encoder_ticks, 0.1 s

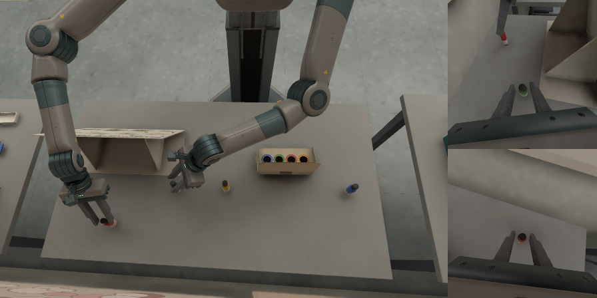R joints 71 53 -92 67 -98 40 7, 781 -490 937, 48 9 -87, 18 -98 0, 40. L joints 52 -6 -66 67 -129 61 -11, 646 -266 935, 18 -55 -81, -95 -32 0, 40. Torso joints 866. Base. Camera 879 -19 1858, -37 -8 -93, -5 100 -6
2856,2646,997,2806,937,2507,2126,40,2645,1982,1296,2808,582,2740,1924,40,866,0,0,2048

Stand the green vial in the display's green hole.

2855,2643,998,2800,938,2505,2124,40,2645,1979,1296,2802,582,2737,1921,40,866,0,0,2048
